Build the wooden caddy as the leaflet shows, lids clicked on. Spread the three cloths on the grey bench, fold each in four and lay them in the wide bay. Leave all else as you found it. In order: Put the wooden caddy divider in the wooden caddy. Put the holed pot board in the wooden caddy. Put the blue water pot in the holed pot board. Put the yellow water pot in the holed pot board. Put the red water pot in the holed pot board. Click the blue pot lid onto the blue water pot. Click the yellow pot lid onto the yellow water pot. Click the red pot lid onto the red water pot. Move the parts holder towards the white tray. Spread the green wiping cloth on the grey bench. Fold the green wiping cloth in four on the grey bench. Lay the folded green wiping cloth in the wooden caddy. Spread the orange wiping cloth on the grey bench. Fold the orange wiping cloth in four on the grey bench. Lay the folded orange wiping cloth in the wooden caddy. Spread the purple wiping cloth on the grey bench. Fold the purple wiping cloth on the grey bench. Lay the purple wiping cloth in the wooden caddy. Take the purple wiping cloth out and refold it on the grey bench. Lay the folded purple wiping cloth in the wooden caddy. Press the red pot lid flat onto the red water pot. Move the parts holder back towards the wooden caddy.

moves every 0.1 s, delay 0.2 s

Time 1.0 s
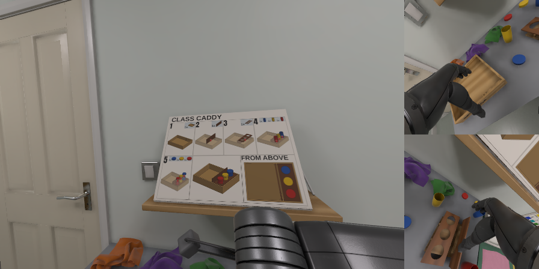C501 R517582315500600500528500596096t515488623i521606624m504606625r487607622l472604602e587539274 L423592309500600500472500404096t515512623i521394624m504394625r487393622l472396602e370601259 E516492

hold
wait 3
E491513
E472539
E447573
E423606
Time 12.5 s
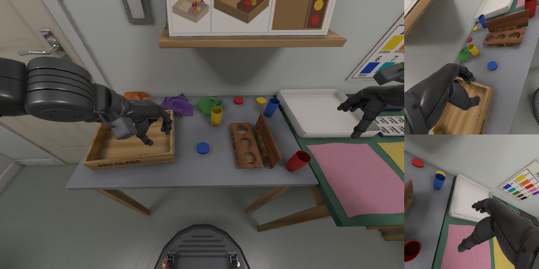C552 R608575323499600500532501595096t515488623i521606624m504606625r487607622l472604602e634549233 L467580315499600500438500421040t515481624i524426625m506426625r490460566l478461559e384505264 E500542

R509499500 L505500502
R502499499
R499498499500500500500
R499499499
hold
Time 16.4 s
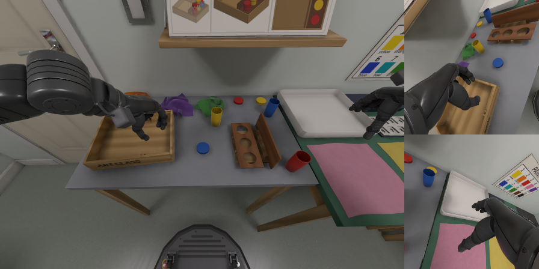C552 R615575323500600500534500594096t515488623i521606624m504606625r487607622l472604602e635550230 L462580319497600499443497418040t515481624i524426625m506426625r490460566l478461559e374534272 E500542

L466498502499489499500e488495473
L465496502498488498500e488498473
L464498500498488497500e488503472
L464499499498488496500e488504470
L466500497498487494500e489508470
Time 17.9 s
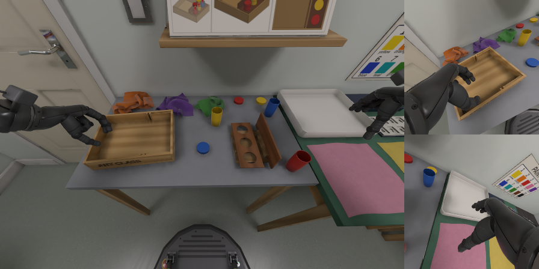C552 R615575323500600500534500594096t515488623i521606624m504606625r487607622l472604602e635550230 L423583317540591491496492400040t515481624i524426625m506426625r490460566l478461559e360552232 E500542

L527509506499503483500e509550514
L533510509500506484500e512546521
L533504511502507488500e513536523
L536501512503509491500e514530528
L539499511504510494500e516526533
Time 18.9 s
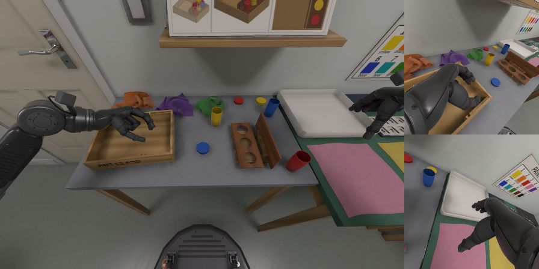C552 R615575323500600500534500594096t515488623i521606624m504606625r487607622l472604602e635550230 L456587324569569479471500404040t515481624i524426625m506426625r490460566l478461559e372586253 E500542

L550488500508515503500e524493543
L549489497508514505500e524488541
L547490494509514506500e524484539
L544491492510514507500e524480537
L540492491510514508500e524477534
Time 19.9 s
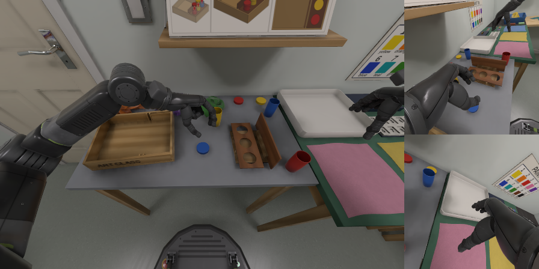C552 R615575323500600500534500594096t515488623i521606624m504606625r487607622l472604602e635550229 L500580321541587473428513432040t515481624i524426625m506426625r490460566l478461559e397572293 E500542

L518501492510508510500e520472515
L515501494509507510500e518473512
L511501496508506509500e517474510
L509502496508505509500e515477508
L507502497507505508500e514479506
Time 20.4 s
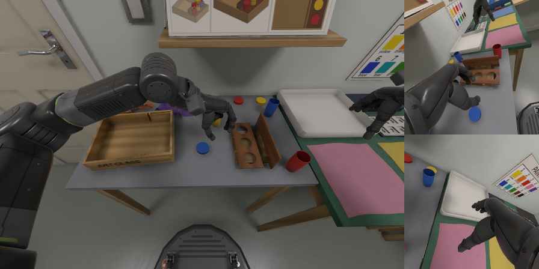C552 R615575323500600500534500594096t515488623i521606624m504606625r487607622l472604602e634550229 L511580318520597484415509448040t515481624i524426625m506426625r490460566l478461559e407557302 E500542

L506501498507504507500e512481504
L504501498506503505500e510484503
L502500499504502504500e508488502
L501500499503502504500
hold
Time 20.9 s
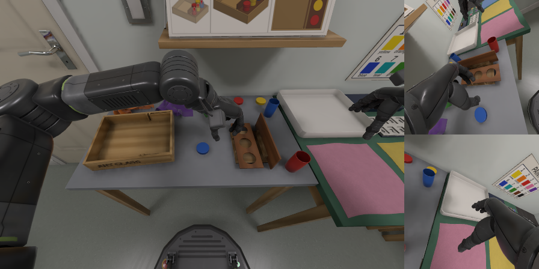C552 R615575323500600500534500594096t515488623i521606624m504606625r487607622l472604602e634550230 L516582317504600497410502456040t515481624i524426625m506426625r490460566l478461559e413547305 E500542

L499500499
L499499499501500500500
hold
hold
L509499501500502500500
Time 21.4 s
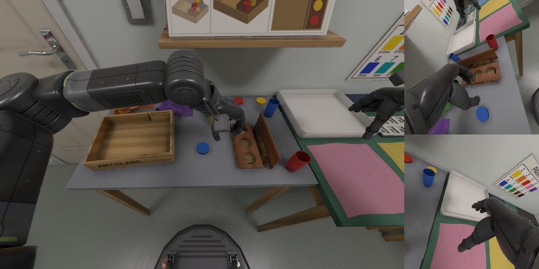C552 R615575323500600500534500594096t515488623i521606624m504606625r487607622l472604602e634550230 L516583317500600500409500458040t515481624i524426625m506426625r490460566l478461559e415545305 E500542

L520499503500504500500
L530500505500506500500e530498508
L535500507500508500500e535499508
L536500508500509500500e537501507
L535501508500509499500
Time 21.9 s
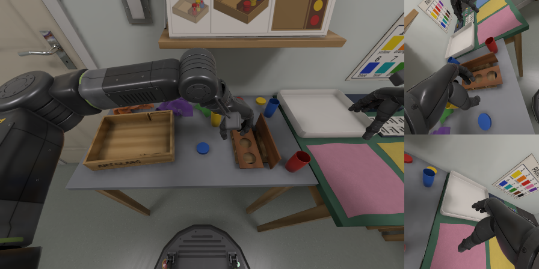C552 R615575323500600500534500594096t515488623i521606624m504606625r487607622l472604602e634550230 L523583319500600500407500463040t515481624i524426625m506426625r490460566l478461559e422545307 E500542

L532501508500508499500
L530502508501508500500
L527503507501508500500
L526504507500509499500
L524505508500509499500e528500498
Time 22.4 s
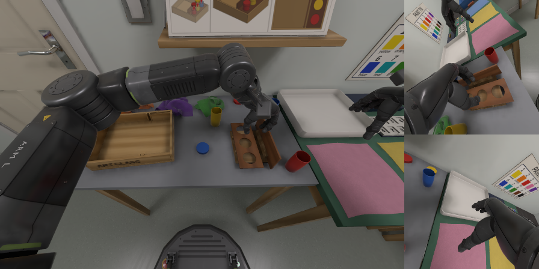C552 R615575323500600500534500594096t515488623i521606624m504606625r487607622l472604602e634550229 L540583323500600499403499476040t515481624i524426625m506426625r490460566l478461559e440546309 E500542

L522506508501508499500e528494497
L521509509501508500500e529495496
L518514508500507500500e526501495
L512522506500505499500e518509497
L506526503501503499500
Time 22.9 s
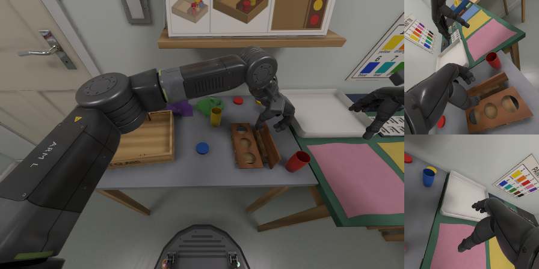C552 R615575323500600500534500594096t515488623i521606624m504606625r487607622l472604602e634550230 L554587328499600500400499493040t515481624i524426625m506426625r490460566l478461559e455546308 E500542

L501525500
L499517500
L498508499
hold
L499498499500500500500
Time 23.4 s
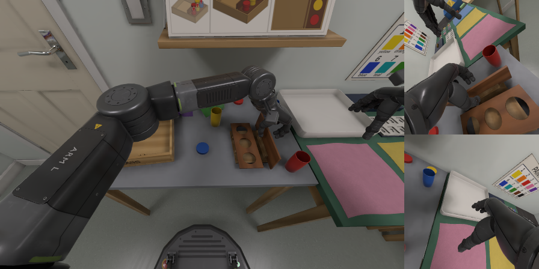C552 R614575323500600500534500594096t515488623i521606624m504606625r487607622l472604602e634550230 L558599330500600500400500498040t515481624i524426625m506426625r490460566l478461559e460552307 E500542

hold
hold
L499499499t500497500i500502500m501503500
Lt500495500i500504500m501505500
Li500504500m500505500
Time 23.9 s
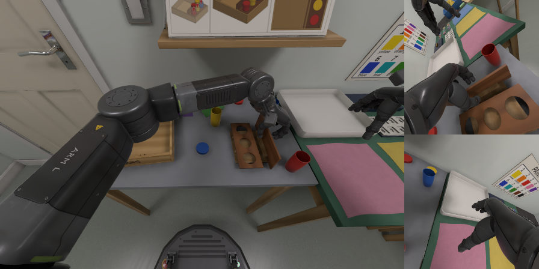C552 R614575323500600500534500594096t515488623i521606624m504606625r487607622l472604602e634550230 L558600330500600500400500498040t515481624i524426625m506426625r490460566l478461559e459553307 E500542

Lt500496500i500504500m500505500
Lt500497500i500504500m500505500
Lt500497500i500504500m500505500
Lt500497500i500504500m500505500
Lt499497500i500504500m500505500
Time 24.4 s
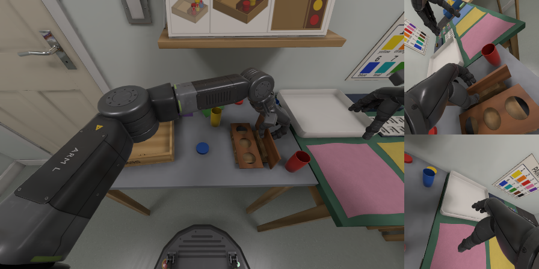C552 R614575323500600500534500594096t515488623i521606624m504606625r487607622l472604602e634550230 L558600330500600500400500498027t515475624i524432625m507434625r490460566l478461559e459553307 E500542

Lt499496500i500504500m500505500
Lt500496500i500504500m500505500
Lt500496500i500504500m500505500
Lt500496500i500505500m500506500
Lt500496500i500505500m500506500
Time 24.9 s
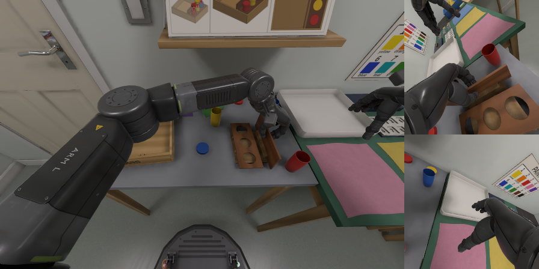C552 R614575323500600500534500594096t515488623i521606624m504606625r487607622l472604602e634550230 L558600330500600500400500498013t515469624i524439625m506443626r490460566l478461559e459553307 E500542

Lt500496500i500505500
Lt500501500i500505500m500501499
Lt500501500i500505500
Lt501493498i499502499m499505498
Lt502482495i498505497m499510496r500500498l501500498
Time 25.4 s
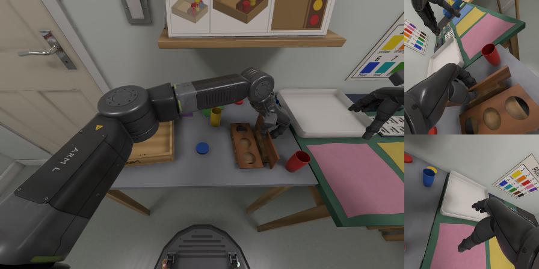C552 R614575323500600500534500594096t515488623i521606624m504606625r487607622l472604602e634550230 L558600330500600500400500498005t515467624i524446626m507447626r490460566l478461559e459553307 E500542

Lt503473490i497510495m499514493r500500497
Lt503473488i498511494m498515491r500500497l501500497
Li498512495m500516491r500500497
Lr500500497l501500498
Lt501474489r500500497l500500498
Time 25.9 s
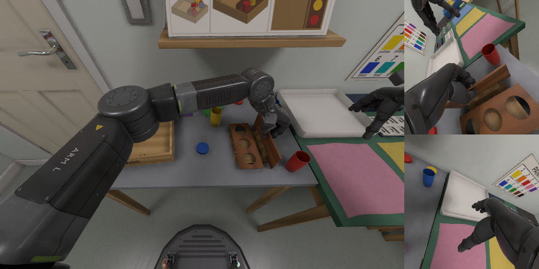C552 R614575323500600500534500594096t515488623i521606624m504606625r487607622l472604602e634550230 L558600330500600500400500498000t516463624i523448624m505449626r490460563l479461557e459553307 E500542

Lr500500497l500500498
hold
L499498499r500499497l500499498
L499496499
L499493499
L499490499i497511495r500499499l500499499
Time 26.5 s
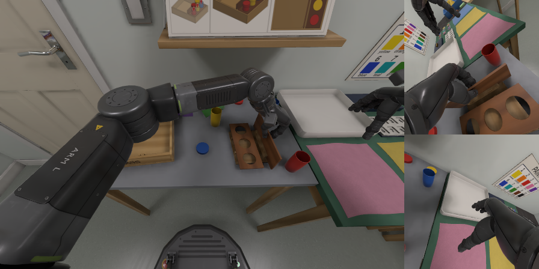C552 R614575323500600500534500594096t515488623i521606624m504606625r487607622l472604602e634550230 L558600330500600500400500498000t516464624i524448625m507449626r490460558l479460553e459553307 E500542

L499487499
L499486499
L499487499r499499499l500499499
L499489499
L499492499
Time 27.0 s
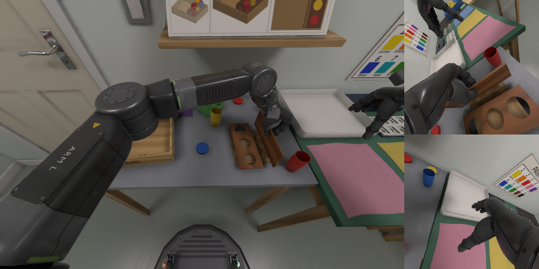C552 R614575323500600500534500594096t515488623i521606624m504606625r487607622l472604602e634550230 L558596330500600500400500498000t516464624i523448625m507449626r490459557l478459552e460550307 E500542

L499495499
hold
hold
hold
L491495494
